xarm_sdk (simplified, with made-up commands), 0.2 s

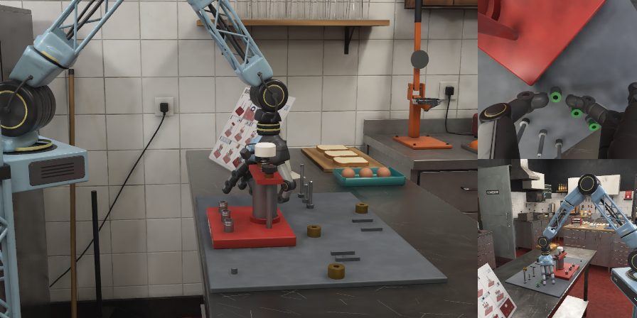R 562 -354 37, 0 0 -100, -9 100 0, 28, tips 0 -27 158, 30 124 157, 0 24 160, -30 125 157. Base. Camera -505 -1506 465, 63 75 -20, 77 -64 0
arm.set_servo_cartesian([561.6, -354.2, 36.5, -179.9, 0.2, -174.6])
arm.set_gripper_position(157)
arm.move_thumb(0.0, -27.0, 158.4)
arm.move_index(30.3, 124.4, 156.7)
arm.move_middle(0.0, 24.4, 160.0)
arm.move_ring(-30.3, 124.6, 156.8)
base.move(0.0, 0.0, 0.0)

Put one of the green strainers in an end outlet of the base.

arm.set_servo_cartesian([561.5, -354.2, 36.7, -179.9, 0.2, -174.7])
arm.set_gripper_position(115)
arm.move_thumb(0.0, -23.0, 157.4)
arm.move_middle(0.0, 19.4, 160.0)
arm.move_ring(-30.3, 124.6, 157.0)
